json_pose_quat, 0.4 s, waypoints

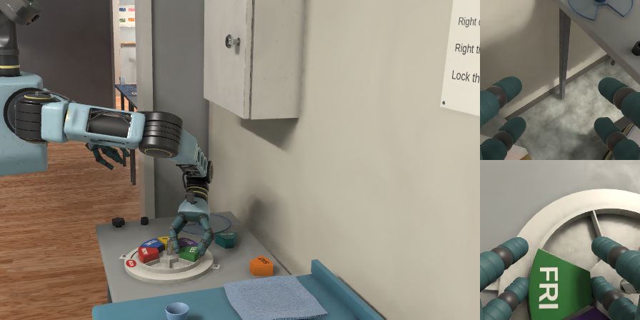R 412 -310 903, -41 -51 -75, -79 62 1, 47, tips 19 -32 131, 19 32 131, -19 32 131, -19 -32 131. L 429 267 1002, 52 -57 -64, -74 -67 0, 58, tips 19 37 131, 19 -37 131, -19 -37 131, -19 37 131. Base. Camera -174 -1473 1490, 52 82 -26, 85 -53 3
{"right": {"position": [0.412, -0.310, 0.903], "rotation": [0.317, 0.410, -0.842, 0.151], "gripper": 0.047, "thumb": [0.019, -0.032, 0.131], "index": [0.019, 0.032, 0.131], "middle": [-0.019, 0.032, 0.131], "ring": [-0.019, -0.032, 0.131]}, "left": {"position": [0.429, 0.267, 1.002], "rotation": [0.170, 0.828, -0.368, 0.388], "gripper": 0.058, "thumb": [0.019, 0.037, 0.131], "index": [0.019, -0.037, 0.131], "middle": [-0.019, -0.037, 0.131], "ring": [-0.019, 0.037, 0.131]}, "base": [0.000, 0.000, 0.000]}

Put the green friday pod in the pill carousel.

{"right": {"gripper": 0.058, "thumb": [0.019, -0.038, 0.131], "index": [0.019, 0.037, 0.131], "middle": [-0.019, 0.036, 0.131], "ring": [-0.019, -0.037, 0.131]}}
